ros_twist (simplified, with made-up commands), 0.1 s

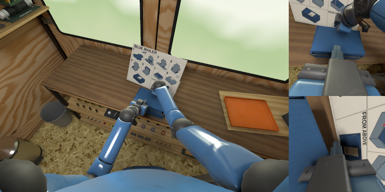R 698 -92 42, 47 -1 -88, 79 -44 43, 0. L 535 -2 142, 71 -38 -60, -47 -88 0, 0. Base. Head 0 56. Camera 99 1 860, 56 0 -83, 0 -100 0

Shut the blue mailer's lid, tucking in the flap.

right_twist: {linear: {x: -0.028, y: -0.001, z: 0.059}, angular: {x: 0.22, y: 0.32, z: 0.07}}
right_gripper: {position: 0.000}
left_twist: {linear: {x: 0.037, y: -0.014, z: -0.093}, angular: {x: 0.11, y: 0.18, z: 0.25}}
left_gripper: {position: 0.000}
cmd_vel: {linear: {x: 0.000, y: 0.000}, angular: {z: 0.00}}
head: {pan: 0.00, tilt: 0.00}
